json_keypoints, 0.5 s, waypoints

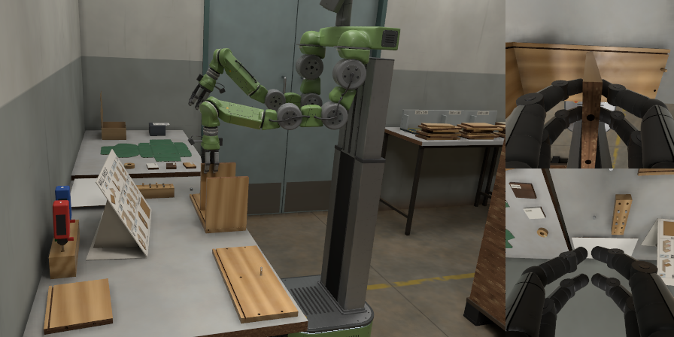R 597 -289 407, 49 -9 -87, 2 100 -9, 3, tips 18 -10 147, 18 10 147, -18 9 147, -18 -9 147. L 579 46 189, 0 -1 -100, 4 -100 1, 9, tips 18 13 144, 18 -11 143, -18 -12 143, -18 13 143. Base. Camera 896 1754 704, -27 -92 -28, -96 27 6
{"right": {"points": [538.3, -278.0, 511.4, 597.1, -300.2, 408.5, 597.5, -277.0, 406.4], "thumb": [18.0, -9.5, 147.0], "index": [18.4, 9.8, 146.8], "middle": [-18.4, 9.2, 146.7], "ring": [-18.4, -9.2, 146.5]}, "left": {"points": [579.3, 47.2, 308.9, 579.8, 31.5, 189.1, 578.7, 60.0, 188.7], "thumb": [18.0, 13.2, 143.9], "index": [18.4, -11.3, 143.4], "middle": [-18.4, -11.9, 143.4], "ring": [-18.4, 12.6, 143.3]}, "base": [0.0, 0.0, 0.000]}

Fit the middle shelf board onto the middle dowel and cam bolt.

{"right": {"points": [540.7, -277.7, 511.0, 599.3, -300.0, 408.1, 599.7, -276.8, 405.9], "thumb": [18.0, -9.3, 147.0], "index": [18.4, 9.8, 146.9], "middle": [-18.4, 9.3, 146.7], "ring": [-18.4, -9.0, 146.3]}, "left": {"points": [579.1, 47.8, 308.2, 578.5, 30.7, 188.3, 577.3, 62.5, 188.0], "thumb": [18.0, 14.7, 144.1], "index": [18.4, -12.9, 144.0], "middle": [-18.4, -13.3, 144.1], "ring": [-18.4, 13.9, 143.3]}, "base": [0.1, 0.0, 0.000]}
